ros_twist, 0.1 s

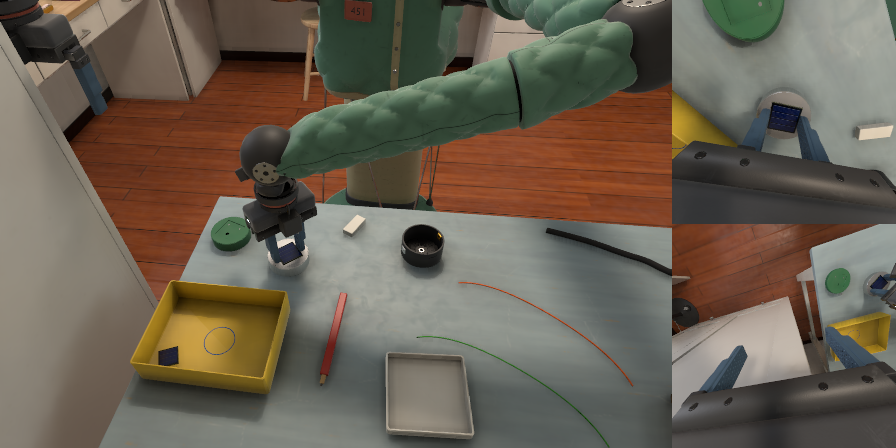R 700 -406 302, 0 0 -100, 0 100 0, 110. L 704 -88 32, 0 0 -100, -69 72 0, 39. Camera 1202 123 632, -68 -16 -71, -19 98 -4

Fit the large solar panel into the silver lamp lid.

right_twist: {linear: {x: 0.000, y: 0.000, z: 0.000}, angular: {x: 0.00, y: 0.00, z: 0.00}}
right_gripper: {position: 0.110}
left_twist: {linear: {x: 0.002, y: -0.002, z: 0.004}, angular: {x: 0.00, y: 0.00, z: 0.00}}
left_gripper: {position: 0.050}
